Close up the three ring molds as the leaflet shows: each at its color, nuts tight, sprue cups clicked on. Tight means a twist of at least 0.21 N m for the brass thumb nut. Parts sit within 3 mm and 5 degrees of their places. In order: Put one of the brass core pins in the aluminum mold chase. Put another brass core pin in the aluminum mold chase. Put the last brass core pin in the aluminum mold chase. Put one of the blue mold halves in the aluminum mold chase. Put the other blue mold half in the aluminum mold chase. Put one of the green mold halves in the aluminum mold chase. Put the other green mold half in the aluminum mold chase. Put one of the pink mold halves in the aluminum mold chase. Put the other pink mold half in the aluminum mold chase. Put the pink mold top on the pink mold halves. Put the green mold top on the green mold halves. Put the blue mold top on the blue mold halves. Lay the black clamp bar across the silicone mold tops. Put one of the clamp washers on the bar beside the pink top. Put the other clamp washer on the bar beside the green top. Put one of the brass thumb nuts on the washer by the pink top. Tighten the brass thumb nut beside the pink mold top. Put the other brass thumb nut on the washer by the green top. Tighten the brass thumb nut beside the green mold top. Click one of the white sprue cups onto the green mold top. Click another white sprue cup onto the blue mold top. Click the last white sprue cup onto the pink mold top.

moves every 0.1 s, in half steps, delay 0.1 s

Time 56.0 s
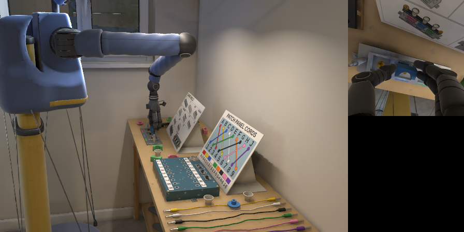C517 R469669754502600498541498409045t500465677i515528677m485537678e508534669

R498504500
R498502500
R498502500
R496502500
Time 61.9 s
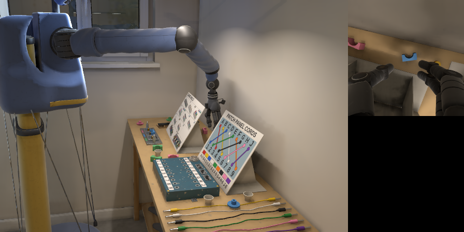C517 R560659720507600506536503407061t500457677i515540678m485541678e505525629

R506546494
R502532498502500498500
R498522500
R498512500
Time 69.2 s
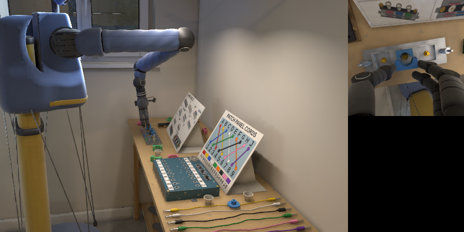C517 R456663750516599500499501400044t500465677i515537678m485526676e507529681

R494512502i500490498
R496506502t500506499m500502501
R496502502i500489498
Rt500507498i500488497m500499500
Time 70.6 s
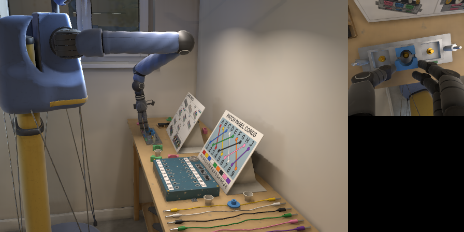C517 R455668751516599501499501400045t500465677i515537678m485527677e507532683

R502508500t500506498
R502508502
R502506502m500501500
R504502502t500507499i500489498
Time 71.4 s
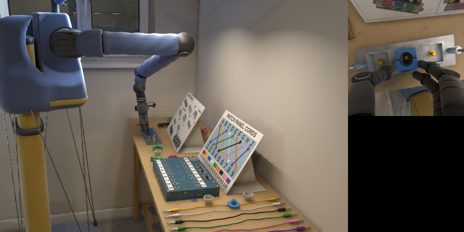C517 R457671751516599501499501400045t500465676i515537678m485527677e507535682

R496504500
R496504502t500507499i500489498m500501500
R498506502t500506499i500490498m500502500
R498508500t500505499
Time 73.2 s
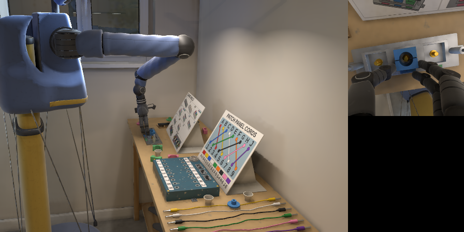C517 R457674751516599501499501400046t500464677i515539679m485527677e507537681

Rt500496500i500503500m500504500
R496496500m500503500
R496486500t500497500i500499500
R498476500t500499500i500497500m500505501
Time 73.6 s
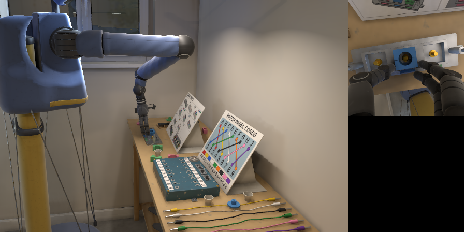C517 R456674750516599501499501400054t500460677i515541679m485531677e507537681

R500470494m500506501
R504470484t500504500i500495499m500498501
R509472470500500502500t500511500i500489500m500496501
R515474454500500504500t500507500i500494500
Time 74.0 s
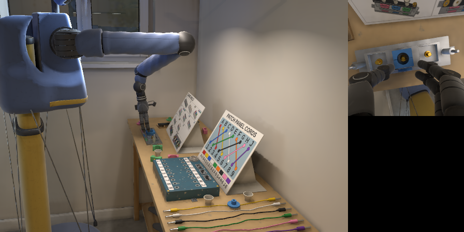C517 R457668748516599501499501400052t500461677i515537678m485534678e507533679

R520472433500498506500t500505500i500495500m500496500
R526472419498496506500m500498500e503476380
R529474411498496508500t500505499i500496499m500496499e496476366
R529480409498496508500t500502500i500498500m500499500e490486358
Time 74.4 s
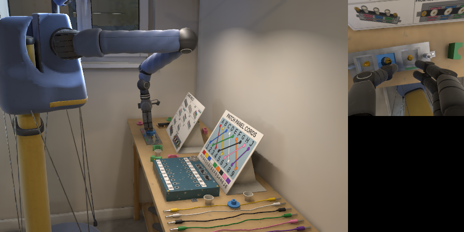C517 R463663733512599501501501400040t500468677i515531678m485529678e508528658

R533484405498496508500t500505499i500496499m500496499e482490352
R529492405498496508500t500500501i500499500m500500501e474498357
R529500407498496508500e468504359
R530508411498496508500t500498500m500501500e464508369
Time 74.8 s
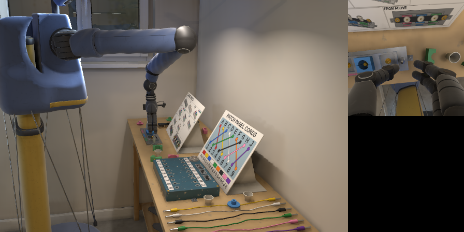C517 R469660715506600501504501400033t500472676i515528678m485527678e505526628

R526518423498498508500e467510397
R520524439498498506500
R513526458
R511524468e481536451
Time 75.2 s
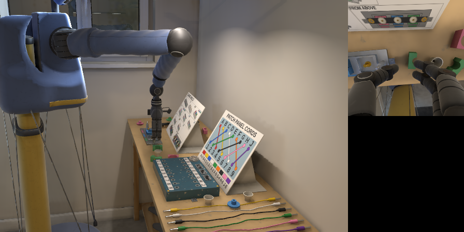C517 R475665696500600500506500400036t500470676i515528678m485528678e498527607

R505520480e483538458
R500518490500500500500e489536472
R498512498
R498506500
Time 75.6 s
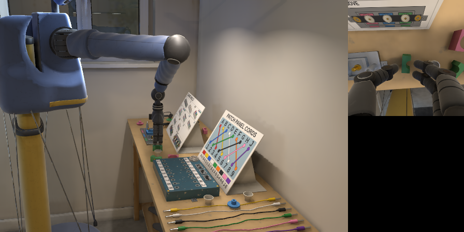C517 R477670693500600500506500400036t500470676i515528678m485528678e495534599

hold
hold
hold
R498504500
R498514502
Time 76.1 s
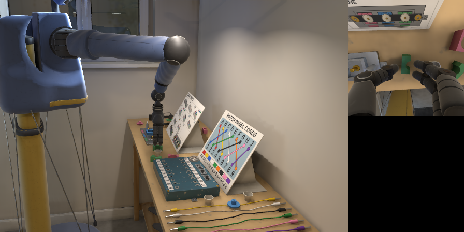C517 R477671692500600500506500400036t500470676i515528678m485528678e495535599

R496520502
R496520502
R496518500
R496514500
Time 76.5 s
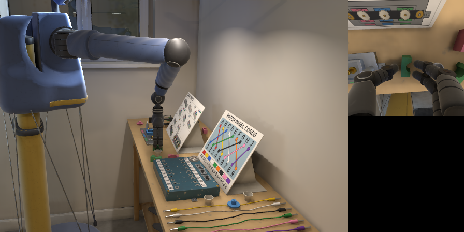C517 R477675692500600500506500400036t500470676i515528678m485528678e496538600

hold
hold
Rt500503500i500496500m500497500
Rt500504500m500496500
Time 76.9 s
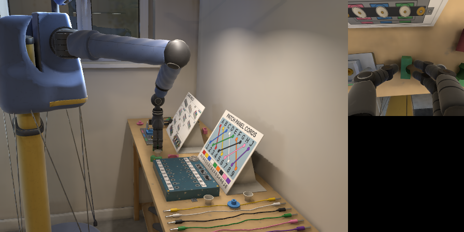C517 R476677692500600500506500400036t500470676i515528678m485528678e496539600

Rt500504500i500496500m500496500
Rt500504500i500496500m500496500
Rt500504500i500496500m500496500
Rt500504500i500496500m500496500
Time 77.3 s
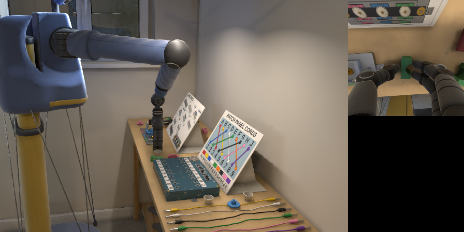C517 R476677692500600500506500400027t500474676i515524678m485524678e496539600

Rt500501500i500496500m500499500
Rt500502499i500498499m500498499
R498498502t500506497i500496498m500496498
Rt500510497i500494498m500493498
Rt500509497i500494498
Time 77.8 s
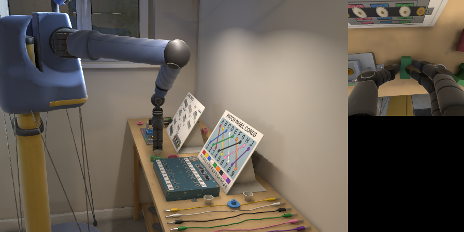C517 R476677692500600500506500400023t500476676i515522678m485522678e496539600

hold
Ri500493498m500493498
hold
hold
R498484500
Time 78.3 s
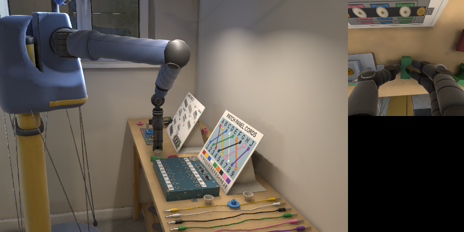C517 R476677692500600500506500400022t500478676i515521678m485521678e496539600

R498472502
R496460508
R492456516500504500500
R491458528500520500500e511476522
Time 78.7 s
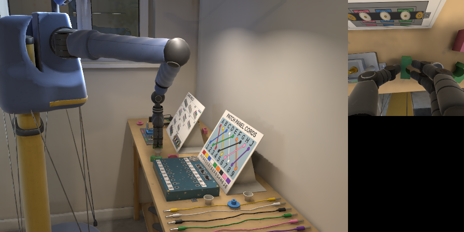C517 R476672693500600500506500400022t500478676i515521678m485521678e495537600

R491462540498536500500
R489462550498550500500
R489462554498560500500
R490464556498564500500
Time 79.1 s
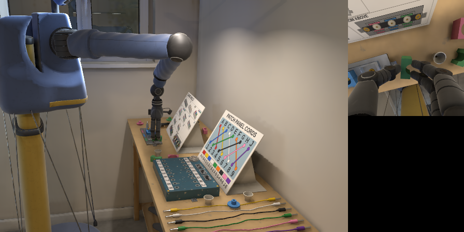C517 R475664701500600500482500402022t500478676i515521678m485521678e499532607

R490466558500564500500e516488556
R490470562500564500500e518488558
R490478564500564500500e516496562
R492492564500564500500e514504564
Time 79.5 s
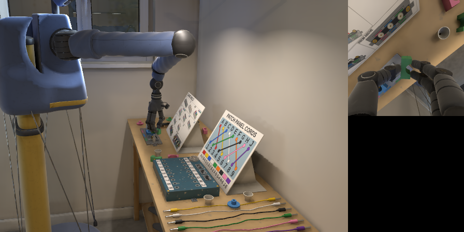C517 R473657713499600499438499422022t500478676i515521678m485521678e503530620

R490512560498562500500
R491520552500556500500
R491530542500550500500
R493534532502540500500
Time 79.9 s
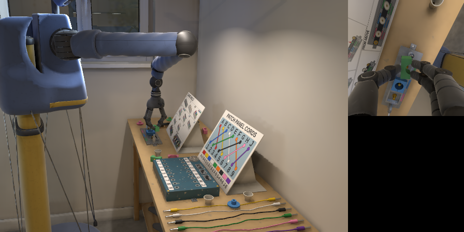C517 R472658725499600499412498453022t500478676i515521678m485521678e506532635

R493530526502528500500
R495526518500516500500
R494522510
R496514506
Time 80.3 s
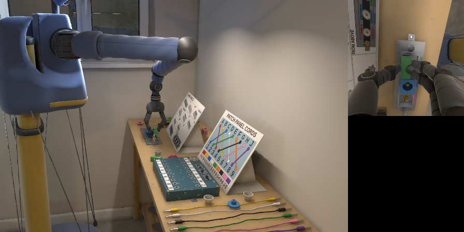C517 R471666732498600499402498479022t500478676i515521678m485521678e507539641

R496508502
hold
hold
hold
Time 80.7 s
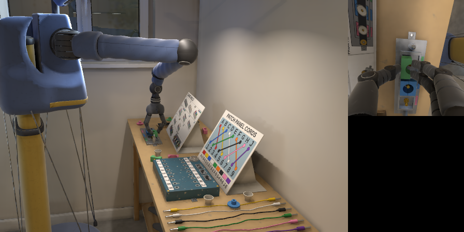C517 R471669733498600499402498479022t500478676i515521678m485521678e507540642

R498500500
R496504500
R496508500
R496508502500502500500
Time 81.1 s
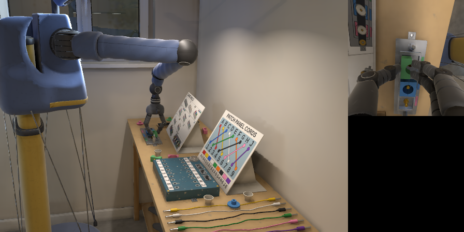C517 R471670732498600499402498479022t500478676i515521678m485521678e507541641

R496504502
R496502502
R498502500
R498502500
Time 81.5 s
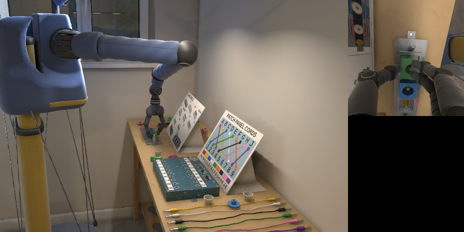C517 R470671733498600499402497480022t500478676i515521678m485521678e507542642

R498502500
R498504502
R496504502
R496506500
